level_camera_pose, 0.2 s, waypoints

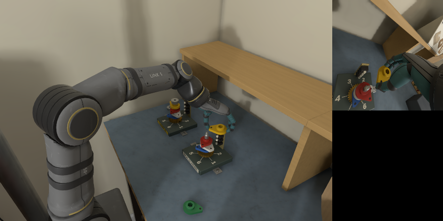R 142 433 549, 9 99 6, 96 -7 -29, 49, tips 13 7 104, 21 68 106, 5 69 105. Base. Camera 584, -2 55 83, 100 4 0
R536608387509599506596493471049t500500500i500500500m500500500 B500500500

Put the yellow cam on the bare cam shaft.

R531610390506600504579497439034t501513499i499494499m500493499
